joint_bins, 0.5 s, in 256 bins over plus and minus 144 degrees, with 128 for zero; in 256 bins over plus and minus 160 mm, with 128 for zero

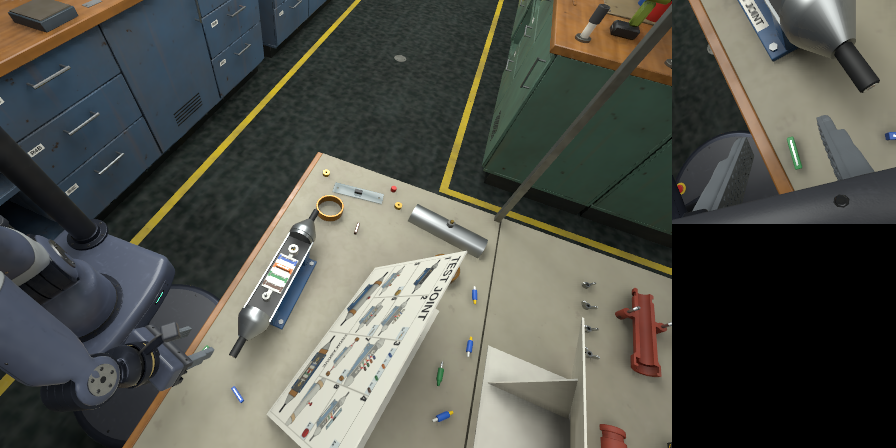R joints 23 22 125 50 48 43, 345 17 76, 19 54 -82, 96 -29 3, 58. Torso joints 455. Base. Camera 620 -65 785, -13 55 -83, 94 34 8

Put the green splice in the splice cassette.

130 132 126 128 129 124 135 128 128 128 128
